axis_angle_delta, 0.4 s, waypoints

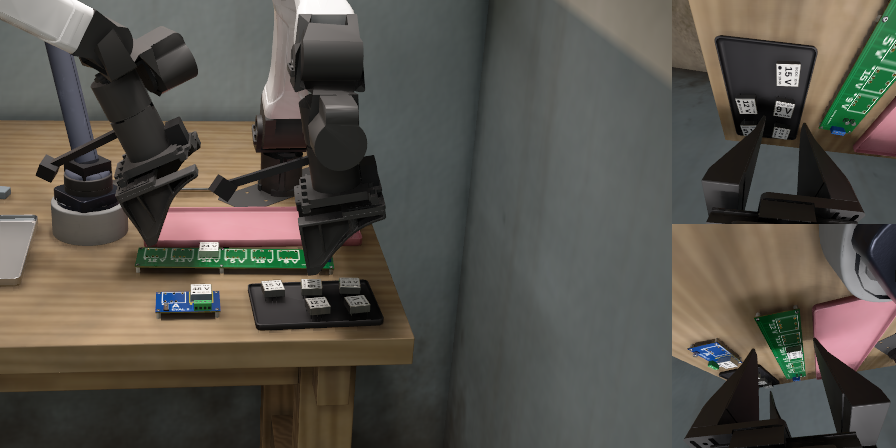R 131 -1 53, 28 31 -91, -74 68 1, 68. L 332 82 55, 12 14 -98, -73 68 1, 43. Camera 1153 -797 636, -61 68 -41, 73 68 5

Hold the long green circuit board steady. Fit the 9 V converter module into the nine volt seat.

right position: 0.2 0.0 -3.7; rotation: -0.18 -0.44 -0.88 0.9
left position: 0.0 -0.3 -2.9; rotation: -0.87 -0.30 -0.39 0.3
